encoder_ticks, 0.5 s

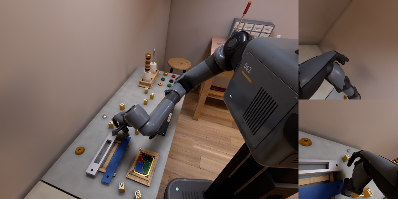R joints 27 27 -56 101 1 -106 109, 529 -130 924, 3 -2 -100, 61 -80 3, 23, tips 17 19 108, 26 73 109, 6 44 74, -13 40 66. L joints -20 63 29 116 -76 37 -119, 518 308 1289, 45 -88 -16, -86 -47 19, 96, tips 17 13 122, 29 -106 123, 6 -107 125, -18 -107 121. Torso joints 774. Base. Camera 405 326 1519, 0 -76 -65, -100 -4 5
2360,2358,1413,3194,2058,838,3284,23,17,19,108,26,73,109,6,44,74,-13,40,66,1822,2763,2376,3364,1179,2466,689,96,17,13,122,29,-106,123,6,-107,125,-18,-107,121,774,0,0,2048

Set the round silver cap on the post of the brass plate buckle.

2430,2369,1514,3009,2139,877,3299,23,17,19,108,27,73,110,6,44,75,-13,40,66,1822,2763,2375,3364,1179,2466,688,96,17,13,122,29,-106,124,6,-107,125,-18,-107,121,774,0,0,2048
